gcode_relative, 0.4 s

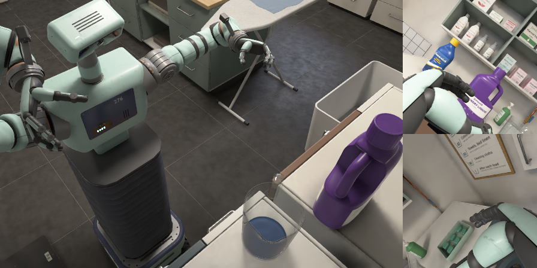R 387 -185 1522, 81 53 -25, 48 -84 -24, 81, tips 13 -10 103, 18 89 104, 3 90 105. L 391 319 1406, 63 -78 0, -77 -62 -10, 46, tips 13 -10 105, 18 -68 106, 4 -68 105. Camera 853 -275 1954, -50 43 -75, 66 75 0

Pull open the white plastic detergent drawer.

T1 G91 G1 X0.4 Y0.2 Z-0.1
T2 G91 G1 X36.7 Y-26.1 Z-73.1 A12.0 B-6.0 C-6.3 S34.4
T2 M100 (thumb) 0.0 -5.6 -1.1
T2 M100 (index) 0.0 3.6 -1.0
T2 M100 (middle) 0.0 1.0 -0.9
